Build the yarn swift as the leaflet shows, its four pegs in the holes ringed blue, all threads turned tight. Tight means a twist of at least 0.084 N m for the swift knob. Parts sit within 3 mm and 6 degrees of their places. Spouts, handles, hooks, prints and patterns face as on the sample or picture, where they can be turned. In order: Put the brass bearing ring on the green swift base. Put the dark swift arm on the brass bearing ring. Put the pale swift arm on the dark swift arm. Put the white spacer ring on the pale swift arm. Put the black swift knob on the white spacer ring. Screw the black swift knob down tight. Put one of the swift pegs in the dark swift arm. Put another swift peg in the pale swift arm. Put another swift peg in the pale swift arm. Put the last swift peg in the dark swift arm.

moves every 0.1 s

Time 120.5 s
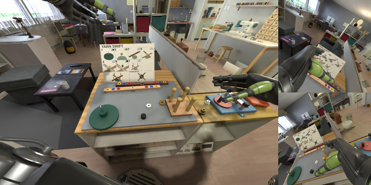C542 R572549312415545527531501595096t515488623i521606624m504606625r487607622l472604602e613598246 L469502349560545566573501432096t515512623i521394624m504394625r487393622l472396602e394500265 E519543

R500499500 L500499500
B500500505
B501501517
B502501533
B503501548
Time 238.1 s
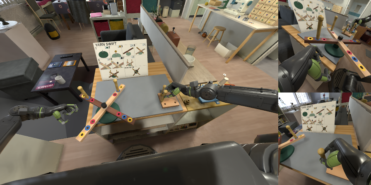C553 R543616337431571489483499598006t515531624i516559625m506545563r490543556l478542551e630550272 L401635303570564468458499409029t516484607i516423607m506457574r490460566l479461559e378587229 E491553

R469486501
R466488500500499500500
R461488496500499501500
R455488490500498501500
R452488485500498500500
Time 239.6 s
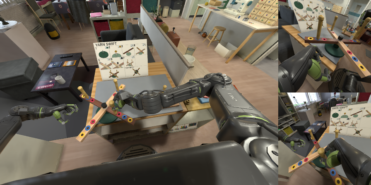C553 R467601305433571480471500596006t516531624i516559625m506545563r490543556l478542551e582572315 L401636302570564468458499409029t516484607i516423607m506457574r490460566l479461559e378587229 E491553

R454494473500498500500e437509514
R454496474500498500500e438508508
R453499475500498500500e440508502
R454502477500498501500e444507497
R457504481500498501500
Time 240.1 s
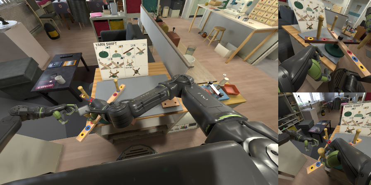C553 R441601292433571477468500595006t517531624i516559625m506545563r490543556l478542551e549577318 L402636302570564468458499409029t516484607i516423607m506457574r490460566l479461559e379586229 E491553

R465507485
R476510489
R487508493e485511491
R496503497e494507495
Re498502498
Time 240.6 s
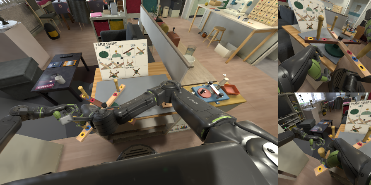C553 R431605288434571477467500594006t517531624i516559625m506545563r490543556l478542551e537582314 L402636303570564468458499409029t516484607i516423607m506457574r490460566l479461559e379587229 E491553

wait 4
R502499499
hold
hold
hold
R502503499501499499500
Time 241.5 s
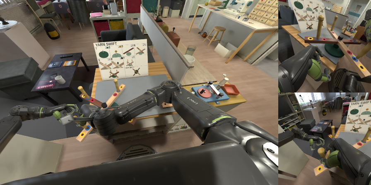C553 R432605288433571477467500594006t517531624i516559625m506545563r490543556l478542551e537582314 L402636303570564468458499409029t516484607i516423607m506457574r490460566l479461559e379587229 E491553

R503506499502499498500
R503505499502500499500
R502502499
R502502499
R501503500
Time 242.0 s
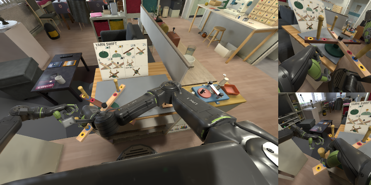C553 R432608288435573478466498594006t517531624i516559625m506545563r490543556l478542551e538583314 L402636303570564468458499409029t516484607i516423607m506457574r490460566l479461559e379587229 E491553

R501505500
R501505499
R501505499
R501505499t500516495
R502504499
